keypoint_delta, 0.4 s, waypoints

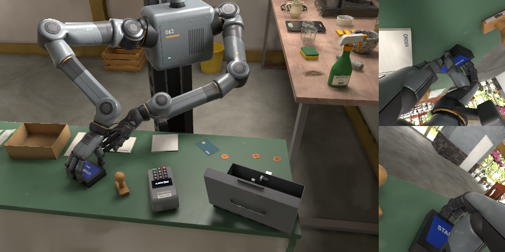R -352 743 749, -10 99 -14, -61 -17 -78, 71, tips 17 3 123, 27 90 125, 6 91 124, -17 92 121. L -300 631 838, -73 -41 -55, 49 -87 0, 28, tips 58 -103 74, 33 -142 96, 6 -153 101, -22 -144 97. Camera 766, -2 60 80, 100 3 0

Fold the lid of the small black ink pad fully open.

R500505500491498488509503511t502535496i499482499m500490499r500495500 L491513477500498500495505504t500500501i500500500m500501500r500500500
